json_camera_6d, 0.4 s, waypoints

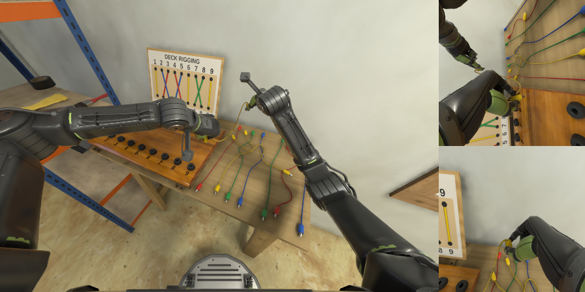R 127 -169 619, -35 20 91, 57 -72 38, 4, tips 15 33 125, 16 59 126, 7 45 63, -10 43 56, -22 42 51. L -51 -34 564, -22 21 95, -96 13 -26, 4, tips 17 -32 124, 16 -58 126, 7 -45 63, -10 -43 56, -22 -42 51. Base. Head 0 46. Camera 526, 0 -69 -72
{"right": {"position": [0.127, -0.169, 0.619], "rotation": [-0.739, -0.660, -0.137, 0.575, -0.723, 0.383], "gripper": 0.004, "thumb": [0.015, 0.033, 0.125], "index": [0.016, 0.059, 0.126], "middle": [0.007, 0.045, 0.063], "ring": [-0.010, 0.043, 0.056], "little": [-0.022, 0.042, 0.051]}, "left": {"position": [-0.051, -0.034, 0.564], "rotation": [0.183, 0.968, -0.174, -0.957, 0.135, -0.256], "gripper": 0.004, "thumb": [0.017, -0.032, 0.124], "index": [0.016, -0.058, 0.126], "middle": [0.007, -0.045, 0.063], "ring": [-0.010, -0.043, 0.056], "little": [-0.022, -0.042, 0.051]}, "base": [0.000, 0.000, 0.000], "head": [0.000, 0.800]}

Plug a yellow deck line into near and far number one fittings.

{"right": {"position": [0.121, -0.169, 0.622], "rotation": [-0.681, -0.720, -0.133, 0.631, -0.669, 0.392], "gripper": 0.000, "thumb": [0.016, 0.046, 0.120], "index": [0.018, 0.046, 0.122], "middle": [0.007, 0.045, 0.063], "ring": [-0.010, 0.043, 0.056], "little": [-0.021, 0.041, 0.052]}, "left": {"position": [-0.061, -0.042, 0.572], "rotation": [0.194, 0.972, -0.130, -0.954, 0.156, -0.257], "gripper": 0.000, "thumb": [0.018, -0.043, 0.121], "index": [0.018, -0.047, 0.122], "middle": [0.006, -0.045, 0.063], "ring": [-0.010, -0.043, 0.056], "little": [-0.022, -0.042, 0.051]}, "base": [0.000, 0.000, 0.000], "head": [-0.001, 0.800]}
